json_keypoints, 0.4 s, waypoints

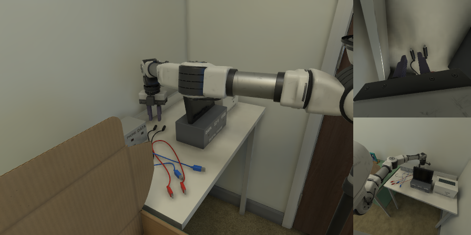R 849 -287 49, -1 2 -100, -99 -11 1, 28. Base. Camera 456 534 520, 30 -83 -46, -95 -31 -4
{"arm": {"points": [849.4, -288.7, 169.1, 872.6, -284.1, 49.0, 824.6, -289.3, 49.2]}, "base": [0.0, 0.0, 0.000]}

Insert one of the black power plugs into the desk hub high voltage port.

{"arm": {"points": [849.0, -277.7, 133.8, 870.0, -272.6, 13.7, 826.0, -277.9, 14.0]}, "base": [-0.2, -0.1, 0.000]}
